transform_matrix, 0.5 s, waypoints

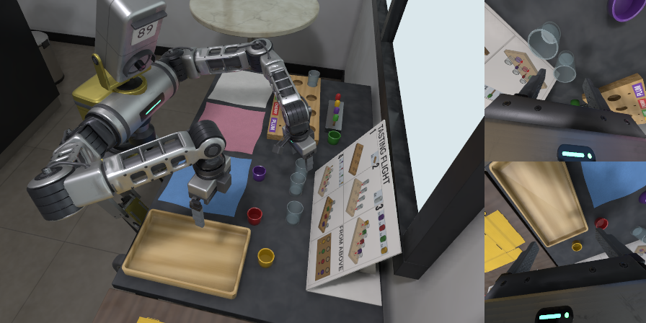R 430 -213 995, 0 0 -100, 0 100 0, 110. L 554 137 878, 15 21 -97, -80 60 0, 72. Base. Camera 697 -627 1665, -28 62 -73, 90 43 1
right matrix: -1.000 0.000 0.001 0.430 0.000 1.000 0.000 -0.213 -0.001 0.000 -1.000 0.995; gripper: 0.110
left matrix: -0.580 -0.799 0.155 0.554 -0.772 0.601 0.208 0.137 -0.259 0.001 -0.966 0.878; gripper: 0.072
base: 0.000 0.000 0.000

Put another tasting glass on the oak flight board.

left matrix: -0.581 -0.799 0.155 0.562 -0.772 0.601 0.208 0.149 -0.259 0.001 -0.966 0.823
